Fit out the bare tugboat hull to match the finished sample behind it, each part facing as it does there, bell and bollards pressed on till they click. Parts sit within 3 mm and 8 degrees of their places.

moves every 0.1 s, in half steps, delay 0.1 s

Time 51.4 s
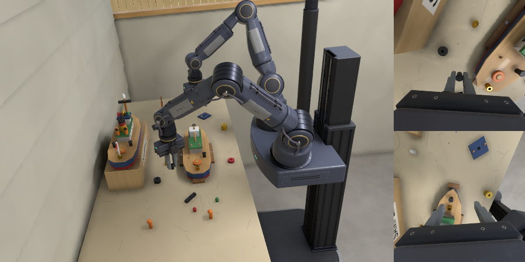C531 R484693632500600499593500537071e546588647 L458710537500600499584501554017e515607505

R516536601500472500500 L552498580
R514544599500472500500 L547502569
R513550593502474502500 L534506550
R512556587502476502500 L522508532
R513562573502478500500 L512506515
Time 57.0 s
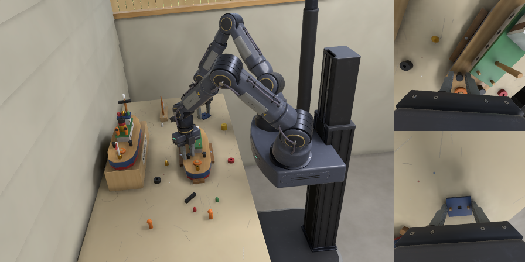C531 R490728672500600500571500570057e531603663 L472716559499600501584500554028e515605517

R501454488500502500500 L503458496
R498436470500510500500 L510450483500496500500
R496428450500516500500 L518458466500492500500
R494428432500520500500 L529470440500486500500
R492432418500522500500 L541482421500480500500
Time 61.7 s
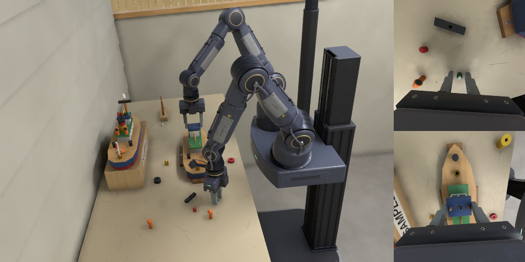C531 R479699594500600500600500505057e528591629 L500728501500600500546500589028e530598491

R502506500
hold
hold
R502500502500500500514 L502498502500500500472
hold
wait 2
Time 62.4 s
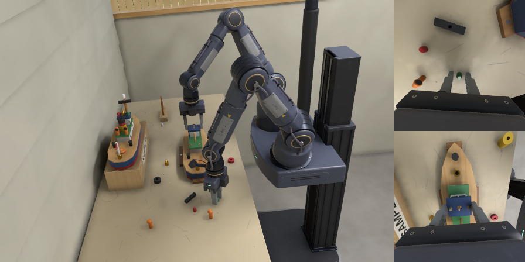C531 R479701593500600500600500505057e528592629 L500728501501600500546500589028e530598491

hold
hold
hold
hold
R502476500 L501478506
R500452502 L498456516
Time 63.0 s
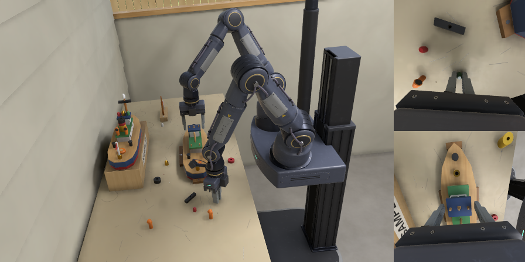C531 R479701594500600500600500505071e528592629 L500728501501600500546500589013e530598491

R496440515 L496438537
R487442530500500500460 L493434557
R474450555500500500460 L489436574
R463456579500500500460 L486440586
R459466592 L485446594
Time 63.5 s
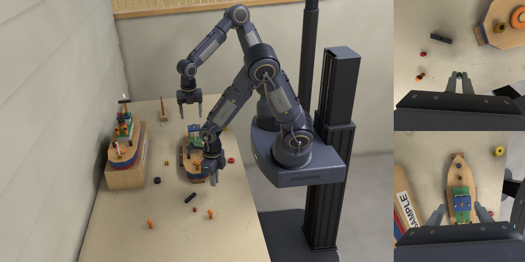C531 R476687600500600500600500506071e535589634 L498713512500600499546500589013e540591495

R459478592500500500460 L485454594
R457486594500500500471 L485460594
R455490596 L486462598
R457496594 L486466598
R455498596 L484468601
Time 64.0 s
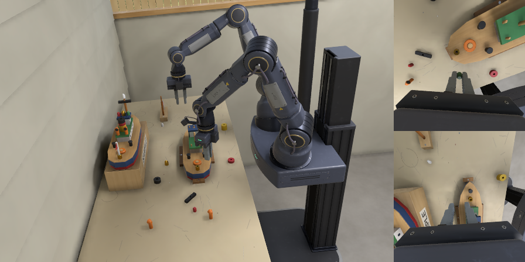C531 R464681625500600500600500506021e534591640 L494701538500600499546501589013e540589504

R455502596 L484472601
R455506594 L486474600
R459510592e463534529 L486476600
R457512592 L484480601
R457516594 L484484601
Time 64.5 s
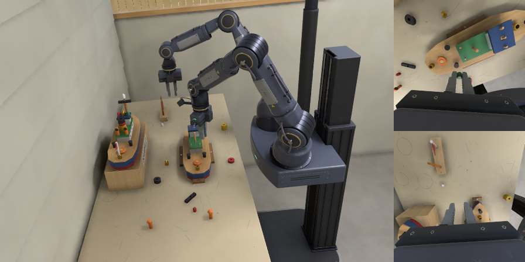C531 R452683650500600500600500506021e526597646 L489694565500600499546501589013e534591518

R458520590 L485488596
R458526590 L486494588
R460532585 L490502572
R460540583 L494510549
R463546577500500502500 L495514529
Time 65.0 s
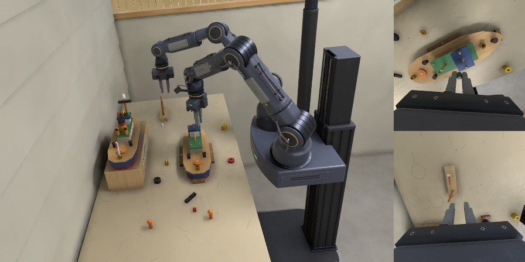C531 R440689675500600500600500505021e513612654 L485692590500600499545501589013e527597535

R471552562 L497510512
R479554545
R489546525
R495536513
R500518502
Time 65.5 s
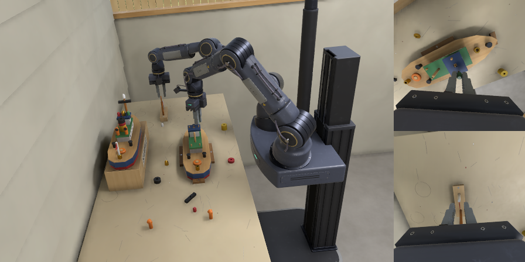C531 R433703690500600499600500505021e504630660 L484694594500600499546500589013e526599538

R502504498
hold
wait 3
L503498496
R503496496
hold
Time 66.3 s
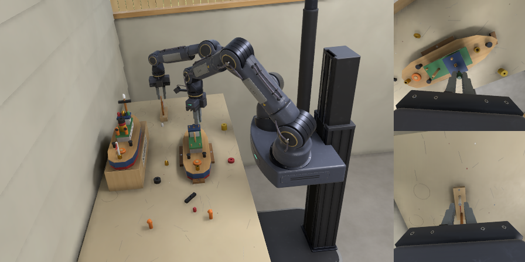C531 R432706691500600500600500505021e503631660 L484694594500600499546500589013e526599538

hold
R502498498
hold
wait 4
R504512498 L503504496502500502500
R504528498 L503510496
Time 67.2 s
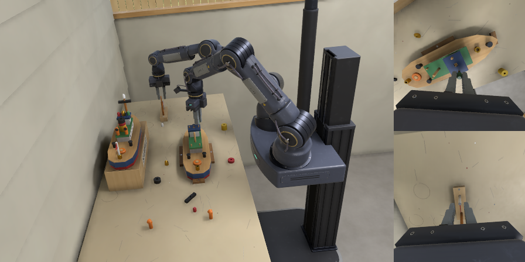C531 R432706690499600500600501505021e504631660 L484694594500600500546500589013e526599538

R504538498502500498500 L502510496
R504540500 L502510498
R502534500 L502508498
R504524500 L502508498
R502512498 L502508498
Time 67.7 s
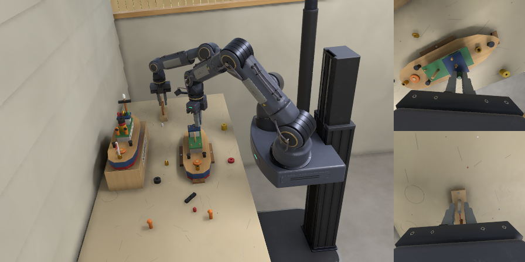C531 R433716691501600500600499506021e502635660 L484697593500600500546500589013e525599538

L502510498
hold
hold
hold
R502496498500500502478 L502500498500500500514
hold
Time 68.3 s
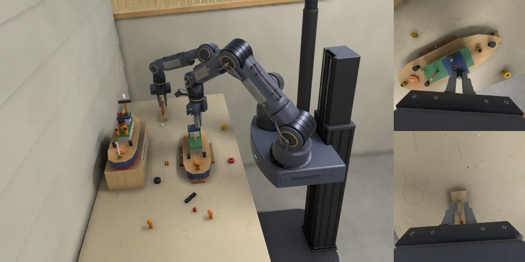C531 R433717690501600500600499505021e502635660 L484699593500600500546500589013e525599538

hold
hold
hold
hold
hold
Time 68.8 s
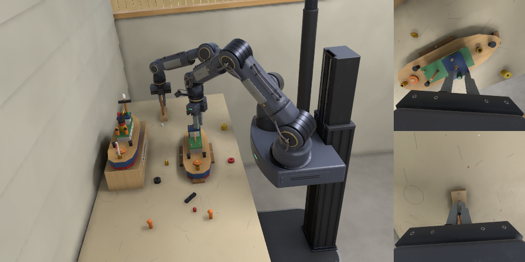C531 R433717690500600500600500505007e502635660 L484699593500600500546500589027e525600538

hold
R504472498 L502478500
R508446497 L503456496
R524436485 L506446483
R545444470 L510452465
R552446445 L515456438
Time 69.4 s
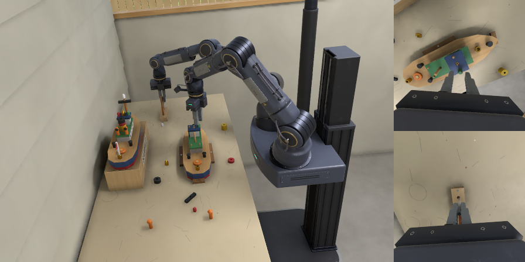C531 R435709689500600500600500505007e505628660 L485692592500600500546500589027e527597536

R551450421498500498500 L520462417500498500500
R547454406e545430474 L523470405
R545460404 L523478403
R540464400 L524482400
R539468401 L524484398500498500500
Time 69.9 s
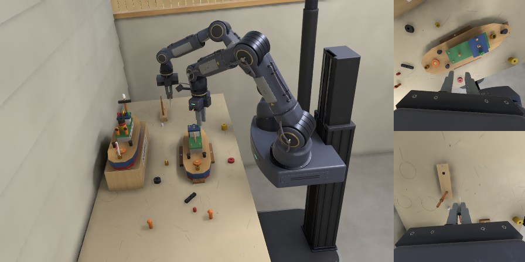C531 R447696669500600500600500506007e518607653 L489683571499600501545500589027e537589518

R536470399 L524488398
R534472399 L524490400
R534474395 L524492398
R534476395498500500500 L524494398498498498500
R534478393 L524496398
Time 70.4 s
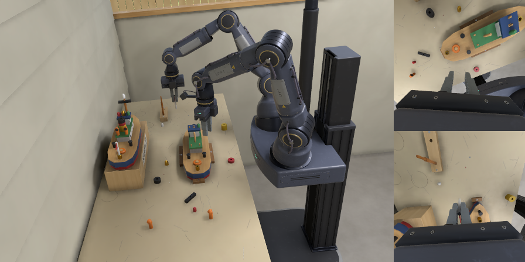C531 R456689642500600500600500505007e527596644 L495680544499600501544499590027e551585502

R532480394 L524496400500498500500
R530482396 L522498401
R530484396498500498500 L524500398
R530486396e501494476 L523502403498498500500
R530488394e497496474 L523504407
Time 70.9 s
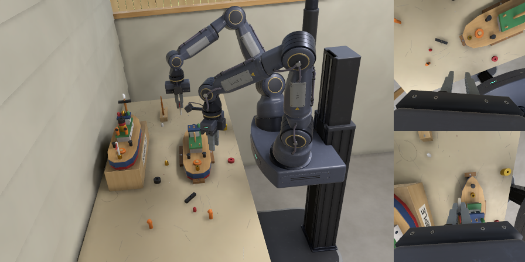C531 R464684614500600499600500505007e531591637 L501679517500600501543499590027e567584492

R530490394 L520508417
R529492392 L518510429
R529494392498500500500 L512512450
R528496394 L508510469
R526502396 L504506485
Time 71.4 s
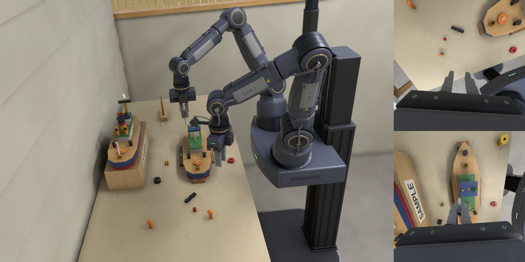C531 R471682585500600498600500505007e529590627 L505682496500600501542499591027e574585489

R527506392
R527510392498500500500
R526516396
R524528400
R523538407e476528436
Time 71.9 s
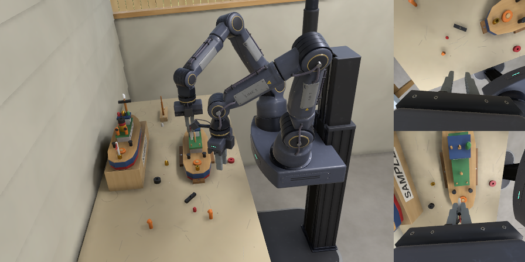C531 R478684556501600498600500505007e525593611 L506683494500600501542500591027e574585489

R519548423
R513554444
R509550471
R505542487
R502522498498500500500
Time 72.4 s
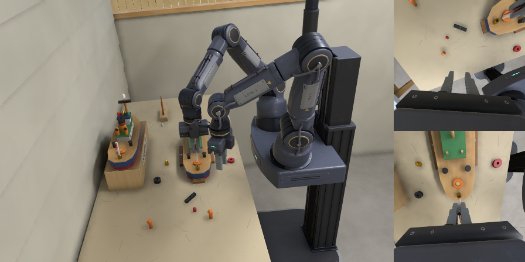C531 R482697538501600498600500505007e520600596 L506683494500600501542500591027e574585489

hold
R502500502
hold
hold
hold
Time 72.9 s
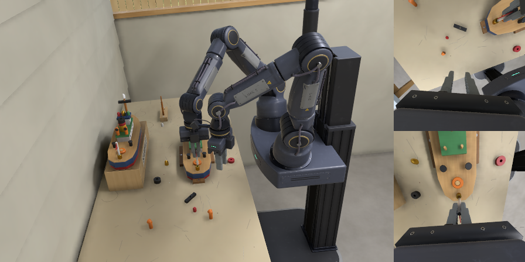C531 R482700537501600497600500505007e519601595 L506683494500600501542500591027e574585489

R500498504 L502498504
R501498506 L503498506
hold
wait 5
R500506504498498502500
R500512504
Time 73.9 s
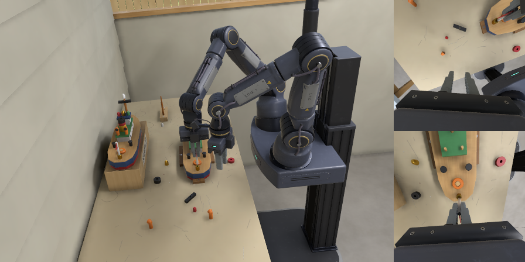C531 R482700537501600497600500505007e519601595 L506683495500600501542500591027e574585489

R500512502498500500500
R502508500
R502506502
R502508502
R500510502
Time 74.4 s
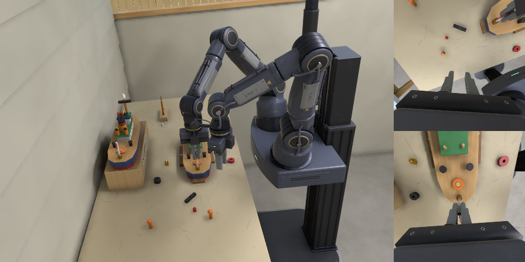C531 R482703538500600496600500506007e518602595 L506683495500600501542500591027e574585489

R500512502
R502510502
R502510502
R502508502
R502506502
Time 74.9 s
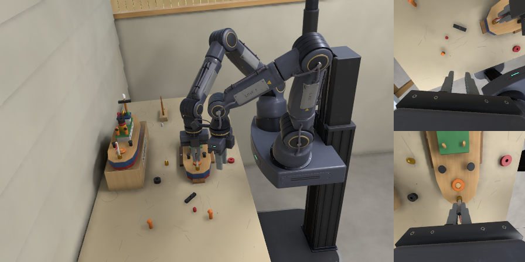C531 R482706538500600496600500506007e517603594 L506683495500600501542500591027e574585489

R502502502
hold
hold
R502500502500500500515
hold
hold
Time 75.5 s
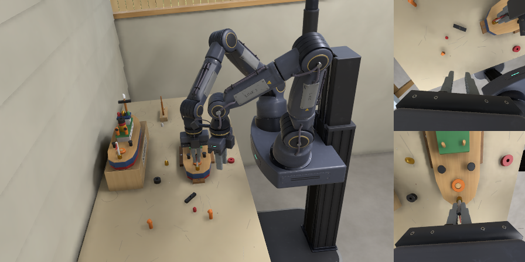C531 R482707538500600496600500506007e517603594 L506683495500600501542500591027e574585489

hold
hold
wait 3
R502482502
R502464502
R502452502
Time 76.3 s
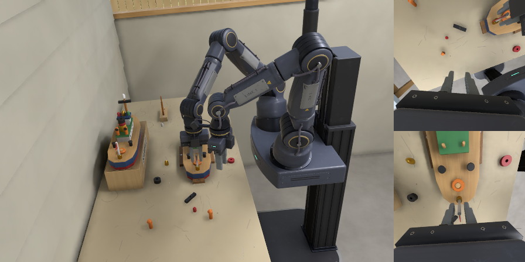C531 R482705538500600496600500506022e517603594 L506683495500600501542500591027e574585489

R502450504
R508448517500496500500
R516450536500492500510 L498500502
R526456563500484500500e524466564 L480506498
R534460585502478500500e530464579 L457516495
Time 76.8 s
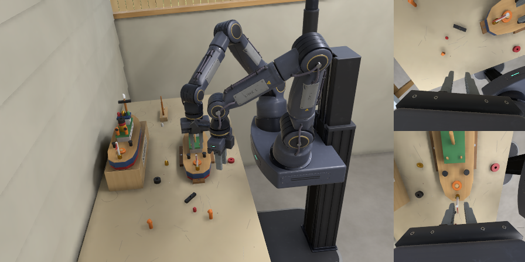C531 R484692542500600496599500510022e522597600 L505683494500600501542500591027e574585489

R538466596502476500500 L441536491
R542472600502474500500 L432554488500502500500
R544478601502474500500 L430566488
R542482602502474500500 L436574487498502502500
R542484600502474500500 L446580490498502502500
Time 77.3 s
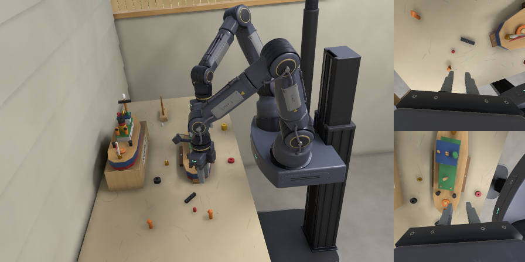C531 R495684568500600497595501533032e534588622 L488696492501600501543499590027e552588491

R542486602504472500500 L455582493
R542488600504474502500 L469576496500502502500
R542490600502474502500 L481566496
R542492600502474500500 L492550497
R542496598502474500500 L498534500
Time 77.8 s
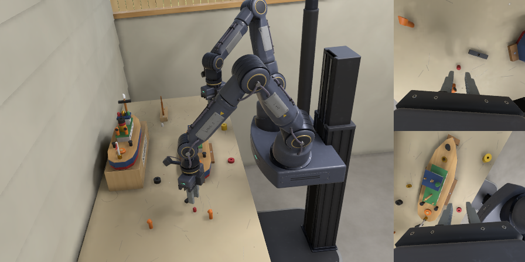C531 R506681595500600498583501555032e554584641 L479717490500600501545499590027e531598490

R537500588502478500500 L500518500
R533504577502482500500 L502506500
R523508554502488500500
R514510535502492500500
R508506515
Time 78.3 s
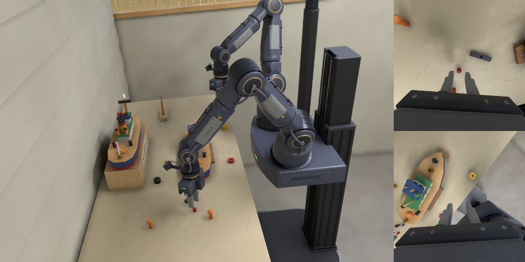C531 R514682614500600499573501568032e573585649 L478720490500600500544500590027e528600490

hold
hold
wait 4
R502500498
hold
hold
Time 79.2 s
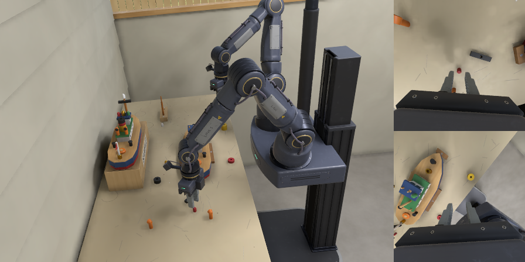C531 R514683615500600500572500569032e573586649 L478720490500600500544500590027e528600490

hold
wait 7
L502518498
L502536498498500498500
R500498500 L502538498
L502530502
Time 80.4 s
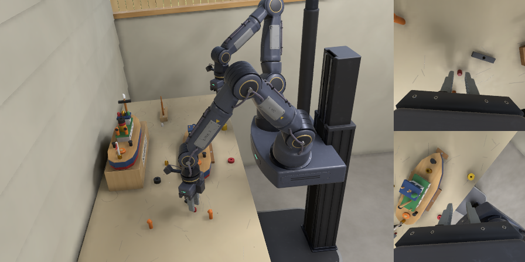C531 R514683615500600500572500569032e573586649 L478725489501600499545500590027e525602490

L504516502
hold
hold
L502498500500500500473
hold
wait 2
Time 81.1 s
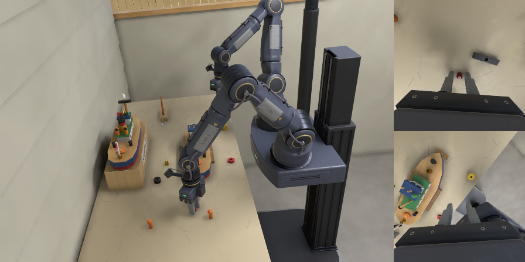C531 R514683615500600500572500569032e573586649 L478728489501600499544500590027e522604490

hold
hold
hold
hold
L500476504
L499452512
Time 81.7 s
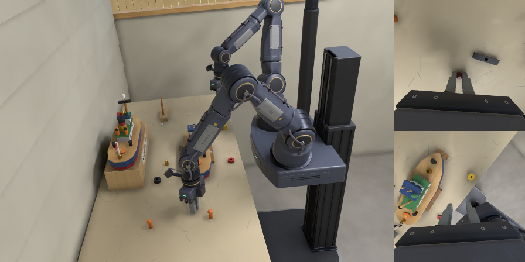C531 R514683615500600500572500569032e573586649 L479728490501600499544500590013e522604490

L500430530
L500422548
L498422567
L498432581
L497440591502502500500
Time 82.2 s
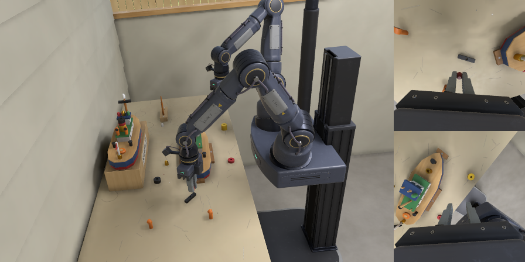C531 R514683615500600500572500569032e573586649 L478709501500600499544501590013e532596495

L497446595
L497452597
L498460601
L496464601
L496468601
